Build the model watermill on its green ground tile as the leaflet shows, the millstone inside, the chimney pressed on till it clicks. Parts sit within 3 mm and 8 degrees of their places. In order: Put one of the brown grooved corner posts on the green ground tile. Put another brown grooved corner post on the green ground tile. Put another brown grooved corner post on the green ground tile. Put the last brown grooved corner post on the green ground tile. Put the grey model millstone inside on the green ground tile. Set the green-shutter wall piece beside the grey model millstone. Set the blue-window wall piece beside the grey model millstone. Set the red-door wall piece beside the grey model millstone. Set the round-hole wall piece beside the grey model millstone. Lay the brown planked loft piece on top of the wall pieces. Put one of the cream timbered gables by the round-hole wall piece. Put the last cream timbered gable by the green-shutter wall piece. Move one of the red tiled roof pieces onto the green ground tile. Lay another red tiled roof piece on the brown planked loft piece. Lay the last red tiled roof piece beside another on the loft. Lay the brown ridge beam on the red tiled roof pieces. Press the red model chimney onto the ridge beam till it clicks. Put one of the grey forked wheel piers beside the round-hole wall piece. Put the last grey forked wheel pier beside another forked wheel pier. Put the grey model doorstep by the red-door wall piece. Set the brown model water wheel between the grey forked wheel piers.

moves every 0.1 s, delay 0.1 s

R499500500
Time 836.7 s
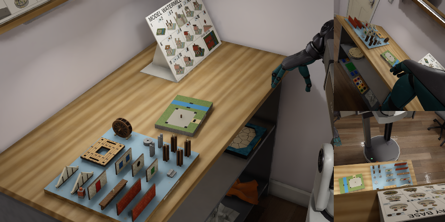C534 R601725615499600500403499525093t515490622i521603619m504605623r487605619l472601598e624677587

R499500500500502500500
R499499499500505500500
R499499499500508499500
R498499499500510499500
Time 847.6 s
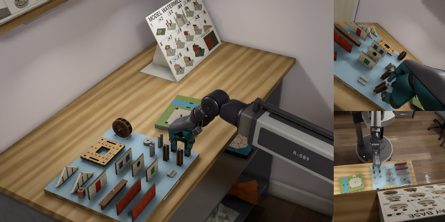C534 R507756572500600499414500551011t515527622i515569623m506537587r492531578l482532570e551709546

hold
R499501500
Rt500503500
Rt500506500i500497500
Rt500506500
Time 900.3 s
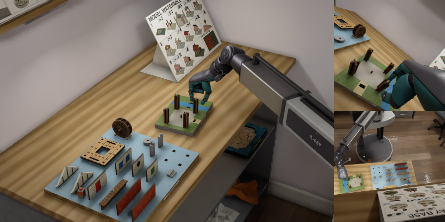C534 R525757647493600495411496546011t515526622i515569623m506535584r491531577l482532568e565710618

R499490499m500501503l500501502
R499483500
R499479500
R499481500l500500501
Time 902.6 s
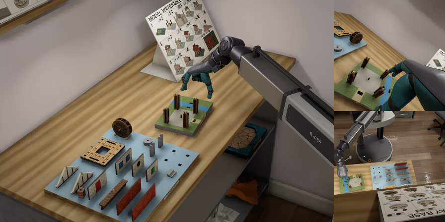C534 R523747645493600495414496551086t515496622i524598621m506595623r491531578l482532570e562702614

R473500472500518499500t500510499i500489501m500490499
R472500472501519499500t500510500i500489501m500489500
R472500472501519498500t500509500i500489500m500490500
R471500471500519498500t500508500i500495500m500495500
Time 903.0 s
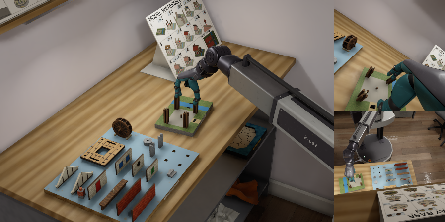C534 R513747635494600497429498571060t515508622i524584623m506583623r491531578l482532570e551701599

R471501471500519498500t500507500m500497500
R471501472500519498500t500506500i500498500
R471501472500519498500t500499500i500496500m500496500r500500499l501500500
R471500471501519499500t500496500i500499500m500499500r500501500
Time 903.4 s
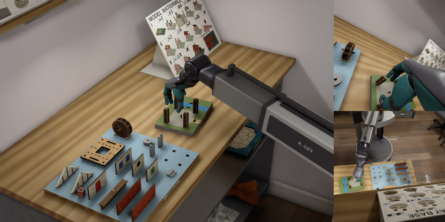C534 R501747623496600498452500587045t515517622i524579623m506577623r491531578l482532570e536701583

R471500471501519498500t500499500i500499500l500500501
R472501472500519498500i500499500m500500499
R473504473500518498500t501509499i500495500m500496499r500499498l500500499
R475509475500517499500t500502500i500500499m500501500r500499499l501500500
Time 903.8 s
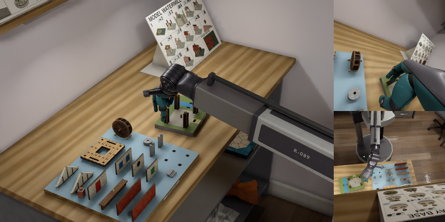C534 R491747613498600500474500597046t515515622i524576623m506576623r491532578l482532570e519701569

R479515480500514499500t500502500i500501500
R484522485499510499500
R490528491499506499500m500501500
R495528495500503499500
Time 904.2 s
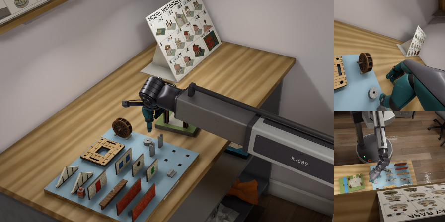C534 R481753602499600500498500600041t515519622i524576623m506576623r491531578l482532570e505706561

R498521498
R499512500
R500507500
R500504500
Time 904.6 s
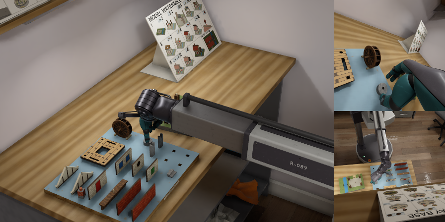C534 R479762601500600500501500600042t515519622i524576623m506576623r491531578l482532570e503713560

hold
hold
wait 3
R499505501500501501500
R499510501499501501500
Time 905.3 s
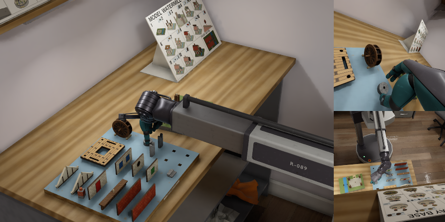C534 R479763601500600500501500600042t515519622i524576623m506576623r491531578l482532570e503714560

R499512500499500501500
R500510500
R500506500
hold
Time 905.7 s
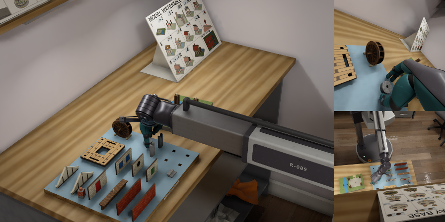C534 R479767601499600499501501600042t515519622i524576623m506576623r491531578l482532570e504718560

hold
Rt500504500i500496500m500497500
Rt500505500i500494500m500495500
Ri500494500
Rt500504500i500494500m500495500
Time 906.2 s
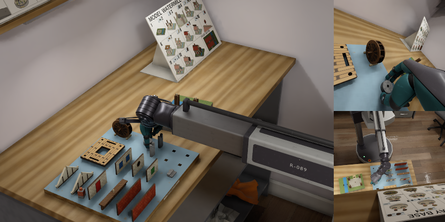C534 R479768601499600499501501600034t516523622i524571623m506573623r491531578l482532570e504718560

Rt499504500i500494500m500495500
Rt499504500i500494500m500495500
Rt499500500i500495500m500495500
Rt500503499m500499500
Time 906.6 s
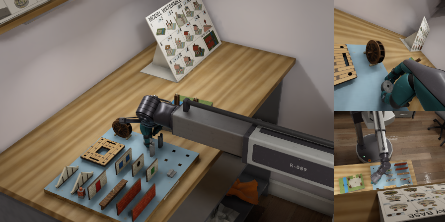C534 R479768601499600499501501600027t515525622i524566623m506568623r491531578l482532570e504718560

Rt501511497i499494499m500497499r500500497l501500499
Rt502519494i499493498m500494497r500499496l501499496
R500497500t503521494i498491498m500492497r500499496l502499496
R500490500t503520494i498489498m500491497r500499496l502499496
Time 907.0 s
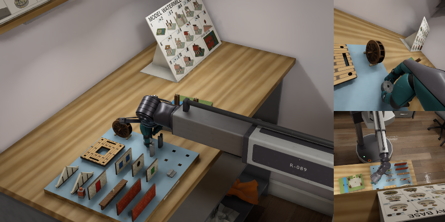C534 R479768601499600499501501600024t515527622i524565623m506567623r492531576l482531568e504718560

R500486501r500499496l502500496
R499488501t502518494i498488497r500499496l501499496
R499492500r500499496l501499496
R499495500r500499496l500500497
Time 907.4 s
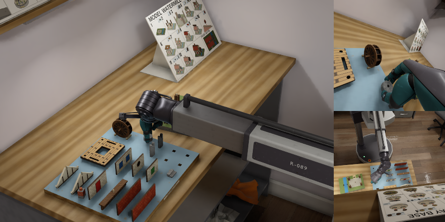C534 R479763601499600499501501600024t515527622i524565623m506567623r492529572l484530562e504714560

R500497500r500499496
Rr500499496l500501498
Rr500499496l500501498
hold
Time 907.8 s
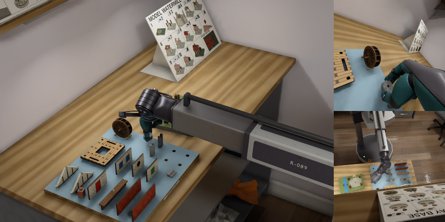C534 R479762601499600499501501600024t515527622i524565623m506567623r492528567l483531558e504713560

hold
Rr500500497l501500499
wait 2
R500492502
R502484504500498500500
R507478509500495500500
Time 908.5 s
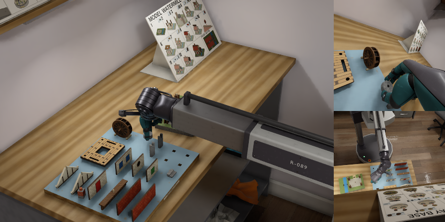C534 R479760602499600499501501600024t515527622i524565623m506567623r492528565l483531556e504712560

R511478515500491500500
R516482521500487500500
R521487527501484500500
R524490530501482500500
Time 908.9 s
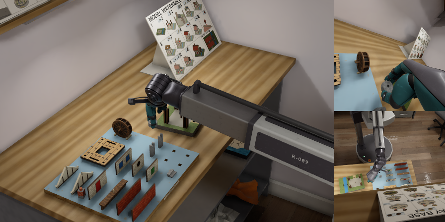C534 R485752608499600499486501599024t515527622i524565623m506567623r492528564l483531556e511705566

R525491531500481501500
R524492531500481501500
R524493532501481500500
R524493532501481500500
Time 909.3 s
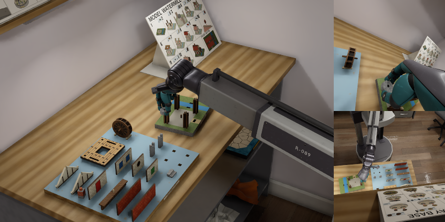C534 R495748621499600499459500591024t515527622i524565623m506567623r492528564l483531556e526702578

R524494531500481501500
R523498528500482501500
R520505525500485500500
R514514519500489500500
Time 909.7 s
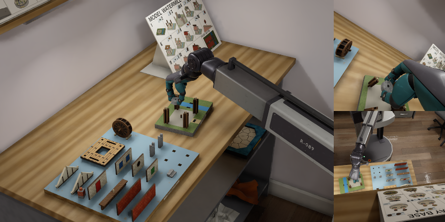C534 R505746634498600500437499577024t515527622i524565623m506567623r492528564l483531556e540700593

R510522514500492500500
R506529508501495500500
R502530503
R500524500
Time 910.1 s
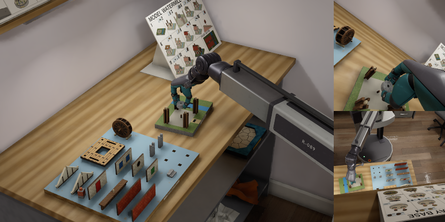C534 R509756639498600500429499570024t515527622i524565623m506567623r492528564l483531556e546707601

R499515500500500500500
R499508499
R499504500
hold
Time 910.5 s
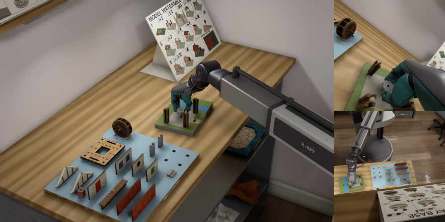C534 R509762639498600500429499570024t515527622i524565623m506567623r492528564l483531556e546714601

R500500500
hold
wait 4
R499501499
R499503499
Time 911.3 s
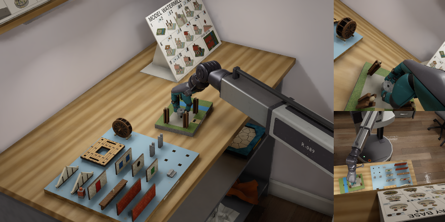C534 R509762639498600500429499570024t515527622i524565623m506567623r492528564l483531556e546714601

R499503499
R499503499
hold
R500503500
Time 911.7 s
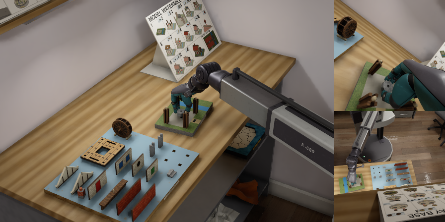C534 R509763639498600500429499570024t515527622i524565623m506567623r492528564l483531556e546715601

R500503500
R499503500
R499503500
R499504500
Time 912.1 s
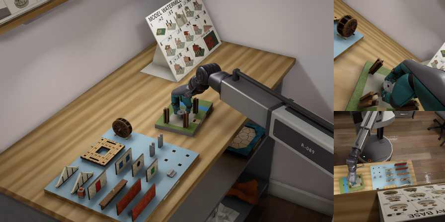C534 R509764639498600500429499570024t515527622i524565623m506567623r492528564l483531556e546716601

R500504500
R499504500
R499504500
R499505500
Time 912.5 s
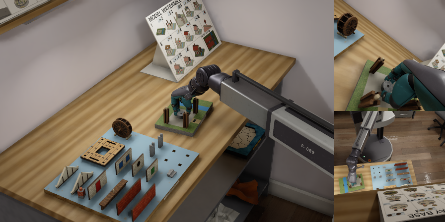C534 R509766639498600500429499570024t515527622i524565623m506567623r492528564l483531556e546717601

hold
R499502500
R499500500
hold
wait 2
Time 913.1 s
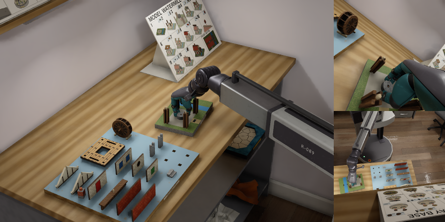C534 R509767639498600500429499570024t515527622i524565623m506566623r492528564l483531556e546718601

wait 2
Rt501509497i499495499m500495498
Rt500501500i500501500m500501500r499500500
Rt500499500r500500501
Rm500501500r501500500
Rt500499500i500501500m500501500r500500499
Rm500501500r500500499
Rt500495500i500505500m500505500r499500500l500500501
Rt500493500i500508500m500506500r500500503l499500506
Rt500494500r499502507l500499507
Rt500498500i500504500r499502507l499501507
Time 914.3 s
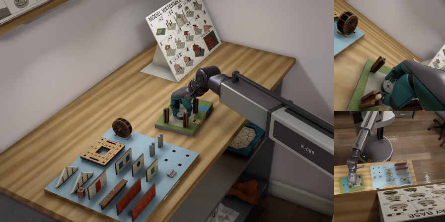C534 R509767639498600500429499570035t515521622i524571623m506572623r492528566l483531558e546718601

Rr499501505l500501504
Rt500501500r500501503l500501503
Rr500501503l500501502
Rr500501503l500501502
Rr500501503l500501502
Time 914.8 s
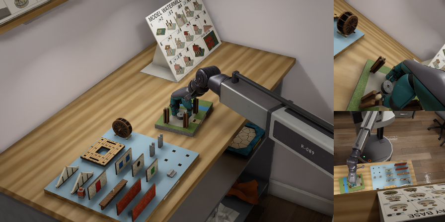C534 R509767639498600500429499570040t515519622i524575623m506575623r492530575l482532566e546718601

Rl500501505
Rr500501502
R500496500
R500488499
R499477499t500501500
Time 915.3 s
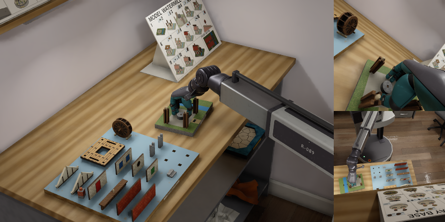C534 R509766639498600500429499570040t515519622i524575623m506575623r492531579l482533570e546718601

R499467499
R497463496500499499500t500504500i500494500m500496500
R496467489t500507500i500493500m500493500
R493475480499498500500t500510500i500493500m500490500
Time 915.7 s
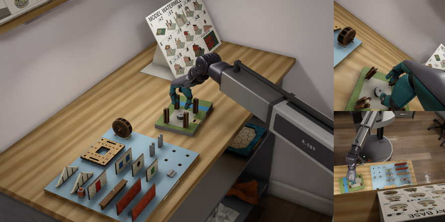C534 R509753637499600500428499570036t515521622i524572623m506573623r492532579l482533570e546707600

R490482471500497500500t500505500i500493500m500495500
R487490462500497500500t500504500m500495500
R484496454500496500500m500499500
R483501450499496500500t501507498i499496499m500496499r500499498l500500499
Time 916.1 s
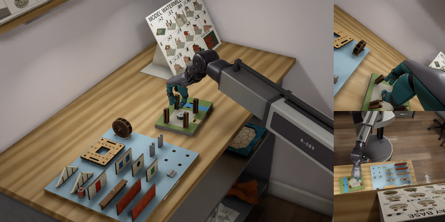C534 R504746624499600500426499567021t515529622i524564623m506565623r492532579l482533570e543700591

R482502449499496500500t500502500i499500500m500499500r500500499l500500501
R482502449499495500500t500501500i500501500l500500501
R482502448500495500500l500500501
R483502448500495500500
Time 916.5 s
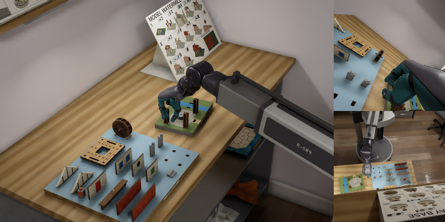C534 R497747602499600500422499562016t515532622i523563623m506563623r492531578l482532570e539701573

R483502448499495500500
R483503449499495500500
R482503449499496500500
R483503450499496500500
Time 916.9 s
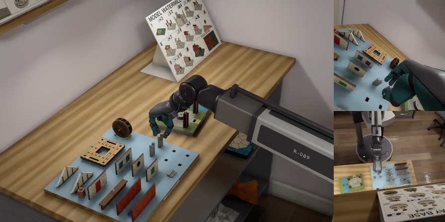C534 R490748581499600500418499557017t515531622i524564623m506563623r492532578l482532570e535701555

R483505451499496500500
R486508459499496500500
R490511471499497500500
R494512483499498500500
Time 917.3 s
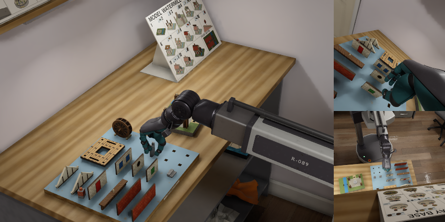C534 R484750562499600500415499552017t515531622i524564623m506563623r492532578l482532570e531703539

R497511492
R499509498
R499506500500500500500
R499503501
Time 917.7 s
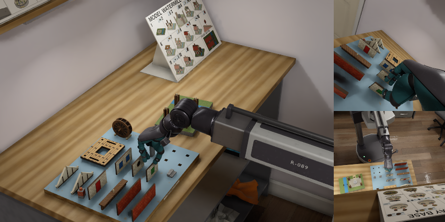C534 R483754558499600499414500551017t515531622i524564623m506563623r492532578l482532570e530707536

hold
hold
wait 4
R501508500
R503515500500499499500
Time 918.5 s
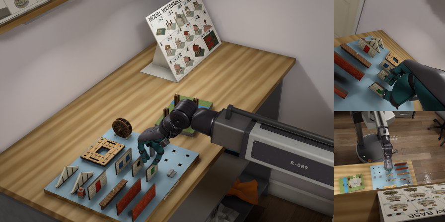C534 R483755558499600499414500551017t515531622i524564623m506563623r492532578l482532570e530708536

R502519500
R500517501
R499510501
hold
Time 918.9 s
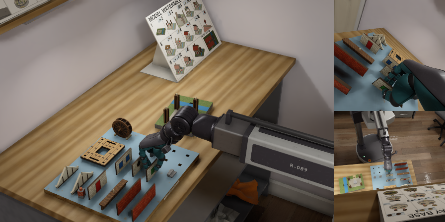C534 R484761558500600499414500551017t515531622i524564623m506563623r492532578l482532570e531713536

hold
R500500500t500504500i500497500m500496500
Rt500505500i500496499m500495500
Rt500505500i500496499m500495500
Rt500504500i500497500m500495500
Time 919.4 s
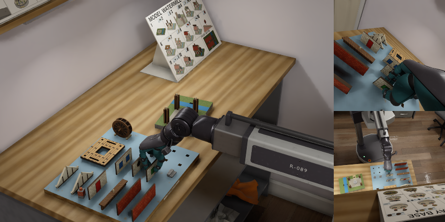C534 R484762558500600499414500551012t515534622i524562623m506560623r492532578l482532570e531713536

Rt500504500i500499500m500495500
Rt500504500m500495500
Rt500502500i500498500m500499500
Rt500499500i500496499
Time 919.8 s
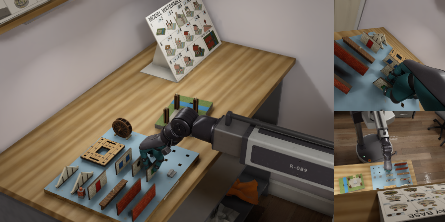C534 R484762558500600499414500551004t515538622i524559622m506556624r492532578l482532570e531713536

Ri500495499
Ri500496499
Ri500496499
Rt500508497i499499499m500496498l501500500
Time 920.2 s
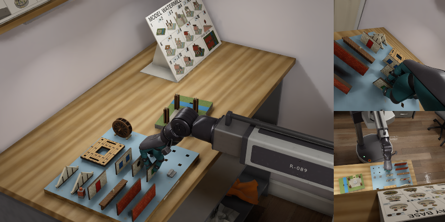C534 R484762558500600499414500551004t515536622i524555621m506556623r492532578l482532570e531713536

Rt501516494i499496499m499493497r500499496l501499497
Rt502521491i498494498m499490495l502499496
R500497501t502518492i498492497r500499496
R500492501t502517493r500499496l502499496
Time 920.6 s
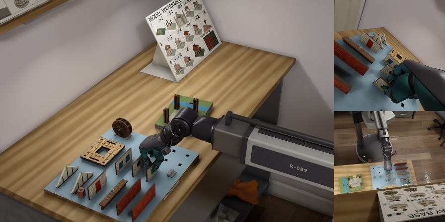C534 R484762558500600499414500551000t515540622i524555621m506555623r492531575l483531567e531713536

R499488500r500499496l501499496
R499487500r500499496l501499496
R499488501r500499496l501499496
R500492501r500499496l501500497
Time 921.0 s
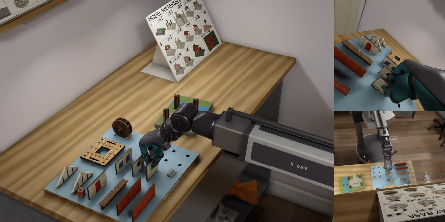C534 R484757558500600499414500551000t515540622i523555621m506554623r492530571l483530562e531710536

R500495500
R499497500r500499496l500500498
hold
Rr500500496l500501498
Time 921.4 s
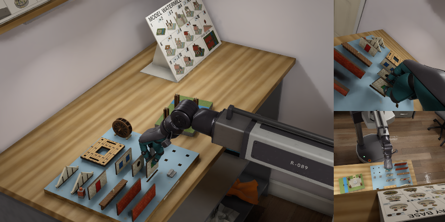C534 R484755558500600499414500551000t515540622i523555621m506554623r492528568l483530559e531708536

hold
hold
Rr500500497
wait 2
R502499505500503500500
R505497510500506500500
R509495517500510500500
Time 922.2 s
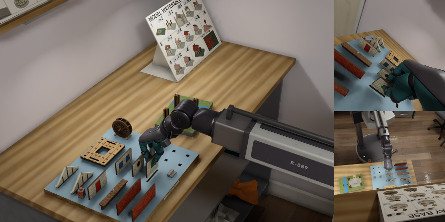C534 R484755559500600499414500552000t515540622i523555621m506554623r492529564l483531557e531708536

R512494522500514500500
R515493526500517500500
R516492528500518499500
R515492529500518499500
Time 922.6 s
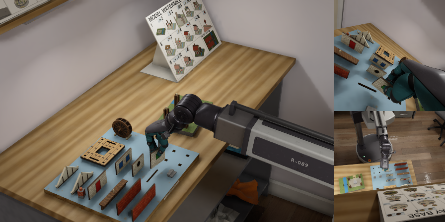C534 R488753566499600499423500564000t515540622i523555621m506554623r492529564l483531557e533706539

R514492530501519499500
R513492530501519499500
R513492531500519499500
R512492530500518499500
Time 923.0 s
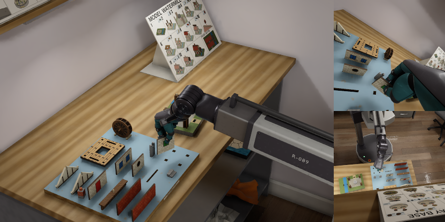C534 R495749579500600499446501584000t515540622i523555621m506554623r492529564l483531557e534703545

R512492531501519499500
R511492531501519499500
R509491531500518500500
R507491532500518500500
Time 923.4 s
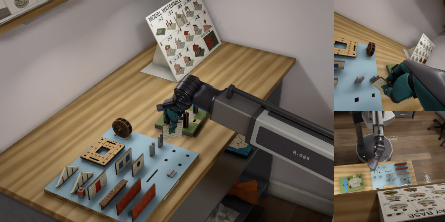C534 R501746592500600499471501596000t515540622i523555621m506554623r492529564l483531557e532700553

R506492532501519499500
R504492532501519499500
R502492533500518499500
R501492533500518499500
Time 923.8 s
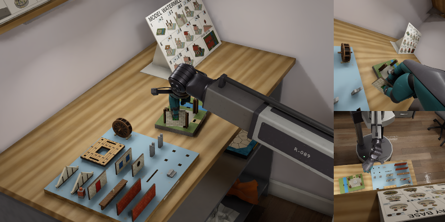C534 R504742605500600499498501600000t515540622i523555621m506554623r492529564l483531557e527696563

R500492533500518499500
R500493532501518500500
R499494531501517500500
R499497525500514499500
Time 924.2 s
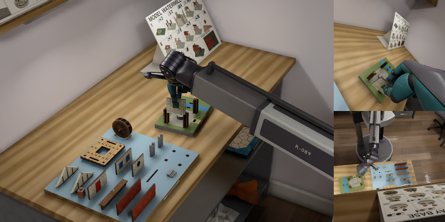C534 R504739619500600498524502597000t515540622i523555621m506554623r492529564l483531557e519693576

R500499519500510499500
R500503510500505500500
R500506504500502500500
R499506501
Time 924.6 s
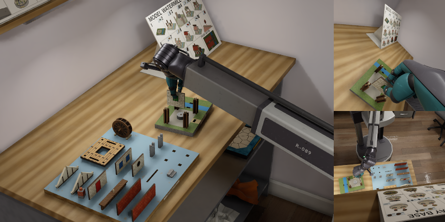C534 R504738627500600498539502592000t515540622i523555621m506554623r492529564l483531557e515692585

R499504500
R499502500501500500500t502516494m499489495
hold
hold
